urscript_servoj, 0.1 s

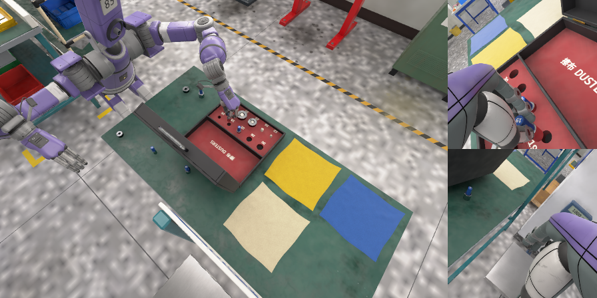R joints 141 86 -61 102 -84 96 -172, 441 -420 242, 0 0 -100, 98 18 0, 96, tips 15 -12 123, 21 106 124, 4 106 125, -13 107 122. L joints 138 37 -93 83 74 -68 45, 679 154 100, 0 0 -100, -100 8 0, 4, tips 15 -37 124, 25 -54 126, 6 -58 125, -10 -43 56. Torso joints 265. Base. Camera 1053 -302 919, -30 33 -89, 75 66 -1
servoj([2.4674, 1.5022, -1.0672, 1.7819, -1.4648, 1.6727, -2.9965]) # right
rq_move(0) # right
set_thumb([0.015, -0.012, 0.123]) # right
set_index([0.021, 0.106, 0.124]) # right
set_middle([0.004, 0.106, 0.125]) # right
set_ring([-0.013, 0.107, 0.122]) # right
servoj([2.4107, 0.6538, -1.6287, 1.4421, 1.2840, -1.1808, 0.7823]) # left
rq_move(243) # left
set_thumb([0.015, -0.037, 0.124]) # left
set_index([0.025, -0.054, 0.126]) # left
set_middle([0.006, -0.058, 0.125]) # left
set_ring([-0.010, -0.043, 0.056]) # left
set_torso([0.265])
set_base([0.000, 0.000, 0.0000])

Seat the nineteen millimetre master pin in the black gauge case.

servoj([2.3976, 0.6492, -1.6312, 1.4360, 1.2692, -1.1680, 0.7883]) # left
rq_move(255) # left
set_thumb([0.017, -0.053, 0.119]) # left
set_index([0.022, -0.045, 0.122]) # left
set_middle([0.006, -0.050, 0.121]) # left
set_ring([-0.010, -0.042, 0.056]) # left
set_base([0.000, 0.000, -0.0001])
